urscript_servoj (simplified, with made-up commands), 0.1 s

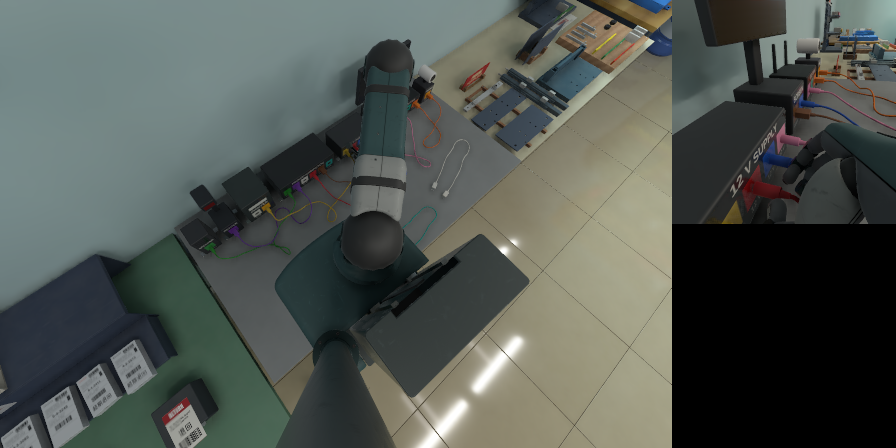R joints 44 70 115 -57 59, 454 -335 33, 67 6 -74, 4 -100 -5, 10, tips 18 29 106, 18 65 107, 6 44 77. Torso joints 778. Base. Head -38 69. Camera -15 139 903, 29 -22 -93, -61 -79 0
servoj([0.7767, 1.2302, 2.0052, -0.9929, 1.0240])
rq_move(228)
set_thumb([0.018, 0.029, 0.106])
set_index([0.018, 0.065, 0.107])
set_middle([0.006, 0.044, 0.077])
set_torso([0.778])
set_base([0.000, 0.000, 0.0000])
set_head([-0.6557, 1.1996])

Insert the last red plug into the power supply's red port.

servoj([0.7848, 1.1996, 2.0425, -0.9997, 1.0239])
rq_move(224)
set_thumb([0.018, 0.030, 0.106])
set_index([0.017, 0.068, 0.108])
set_middle([0.006, 0.044, 0.075])
